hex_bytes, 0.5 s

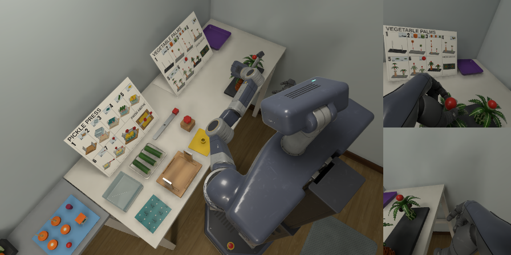R 436 1038 819, -53 68 51, 69 0 72, 40, tips 15 9 125, 15 84 125, 6 44 74, -10 40 66, -22 39 59. L 241 964 904, 38 71 59, 84 0 -54, 10, tips 20 -29 124, 15 -63 125, 6 -46 62, -10 -44 56, -22 -42 51. Base. Camera 1170, -3 87 49, 100 3 0

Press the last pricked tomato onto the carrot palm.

8008048068008008009548008008008008008008008008008008008008008008008458007B7800800800E6F7FF9928967BA67D8A4800800800800800800800800800800800800
